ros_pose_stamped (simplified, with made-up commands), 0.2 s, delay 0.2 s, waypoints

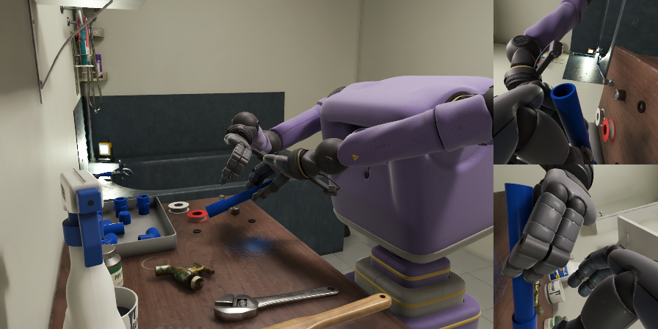R 654 95 954, 62 34 -70, 4 88 47, 42, tips 17 11 105, 26 69 107, 7 69 107. L 595 113 918, 66 -29 -69, 4 94 -34, 14, tips 15 -23 105, 26 -53 106, 7 -53 106. Camera 910 862 1172, -36 -91 -23, -93 37 0
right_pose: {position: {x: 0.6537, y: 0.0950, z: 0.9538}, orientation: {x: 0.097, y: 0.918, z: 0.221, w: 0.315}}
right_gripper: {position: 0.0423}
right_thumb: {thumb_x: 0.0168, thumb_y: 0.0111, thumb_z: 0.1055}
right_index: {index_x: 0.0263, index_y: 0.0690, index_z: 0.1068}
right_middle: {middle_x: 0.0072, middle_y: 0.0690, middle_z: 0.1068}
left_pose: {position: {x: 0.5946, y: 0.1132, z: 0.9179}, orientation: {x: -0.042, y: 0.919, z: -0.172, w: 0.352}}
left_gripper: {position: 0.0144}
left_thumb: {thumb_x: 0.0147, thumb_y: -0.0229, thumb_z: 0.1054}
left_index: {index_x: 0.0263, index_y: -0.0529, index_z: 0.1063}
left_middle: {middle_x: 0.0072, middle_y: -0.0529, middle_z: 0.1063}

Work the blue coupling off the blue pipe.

right_pose: {position: {x: 0.6605, y: 0.0976, z: 0.9260}, orientation: {x: 0.130, y: 0.939, z: 0.214, w: 0.234}}
right_gripper: {position: 0.0422}
right_thumb: {thumb_x: 0.0170, thumb_y: 0.0113, thumb_z: 0.1055}
right_index: {index_x: 0.0263, index_y: 0.0689, index_z: 0.1066}
right_middle: {middle_x: 0.0072, middle_y: 0.0689, middle_z: 0.1066}
left_pose: {position: {x: 0.5945, y: 0.1138, z: 0.9191}, orientation: {x: -0.043, y: 0.922, z: -0.170, w: 0.346}}
left_gripper: {position: 0.0008}
left_thumb: {thumb_x: 0.0136, thumb_y: -0.0338, thumb_z: 0.1025}
left_index: {index_x: 0.0263, index_y: -0.0452, index_z: 0.1032}
left_middle: {middle_x: 0.0072, middle_y: -0.0484, middle_z: 0.1046}
